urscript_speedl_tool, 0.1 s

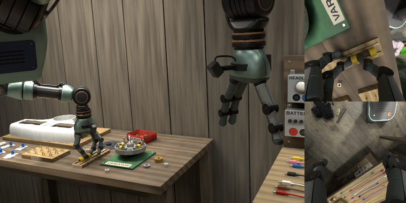R 171 202 671, 0 100 0, -39 0 92, 126, tips 0 -75 146, 12 74 147, -12 74 147. L -292 484 1392, 0 100 0, -82 0 -57, 26, tips 0 15 146, 12 -41 146, -12 -15 147. Base. Camera 1323, -1 21 98, 100 7 0

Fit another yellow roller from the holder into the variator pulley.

speedl(in_tool([0.000, 0.000, 0.000, 0.00, 0.00, 0.00]), a=5) # right
rq_move(0) # right
set_thumb([0.000, 0.000, 0.000]) # right
set_index([0.000, 0.000, 0.000]) # right
set_middle([0.000, 0.000, 0.000]) # right
speedl(in_tool([0.000, 0.000, 0.000, 0.00, 0.00, 0.00]), a=5) # left
rq_move(208) # left
set_thumb([0.000, 0.000, 0.000]) # left
set_index([0.000, 0.000, 0.000]) # left
set_middle([0.000, 0.000, 0.000]) # left
set_base([0.000, 0.000, 0.00])
